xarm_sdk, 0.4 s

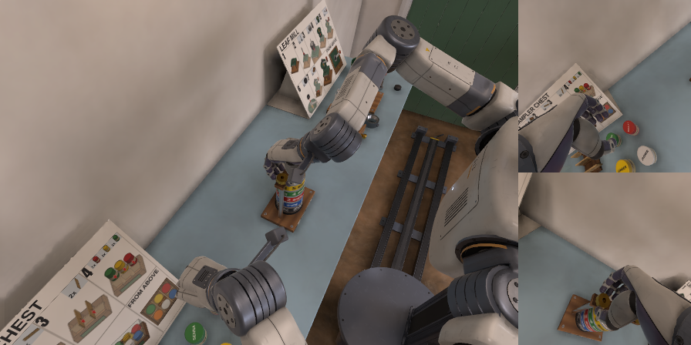R 500 103 1061, 0 0 -100, 99 -14 0, 28, tips 14 26 123, 21 68 125, 4 70 125, -12 65 121, -28 67 109. L 489 404 1067, 0 0 -100, -100 5 0, 41, tips 15 -19 124, 21 -74 125, 4 -75 125, -13 -75 122, -28 -77 110. Base. Camera 311 505 1657, 33 -52 -79, -87 -50 -3
right.set_servo_cartesian([499.9, 103.2, 1061.0, 179.8, 0.1, 81.8])
right.set_gripper_position(244)
right.move_thumb(14.3, 26.3, 123.3)
right.move_index(21.2, 67.8, 124.7)
right.move_middle(3.6, 70.0, 125.3)
right.move_ring(-12.2, 65.3, 121.3)
right.move_little(-27.9, 67.2, 109.0)
left.set_servo_cartesian([489.4, 403.7, 1067.0, 179.9, 0.0, -92.7])
left.set_gripper_position(359)
left.move_thumb(14.9, -18.9, 124.2)
left.move_index(21.1, -74.4, 125.2)
left.move_middle(3.8, -74.6, 125.4)
left.move_ring(-13.0, -75.2, 121.7)
left.move_little(-27.9, -76.6, 109.6)
base.move(0.0, 0.0, 0.0)

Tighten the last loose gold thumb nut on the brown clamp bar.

right.set_servo_cartesian([496.9, 102.1, 1061.0, 180.3, -0.2, 133.7])
right.set_gripper_position(260)
right.move_thumb(14.3, 24.4, 124.2)
right.move_index(21.2, 68.6, 125.2)
right.move_middle(3.5, 70.5, 124.8)
right.move_ring(-12.1, 69.3, 121.3)
right.move_little(-27.9, 72.2, 109.0)
left.set_servo_cartesian([489.7, 403.7, 1066.9, 179.9, 0.1, -92.7])
left.set_gripper_position(358)
left.move_thumb(14.9, -18.6, 124.1)
left.move_index(21.2, -74.3, 125.2)
left.move_middle(3.9, -75.0, 125.3)
left.move_ring(-12.9, -75.3, 121.6)
left.move_little(-28.2, -76.8, 109.5)
base.move(0.0, -0.1, 0.0)
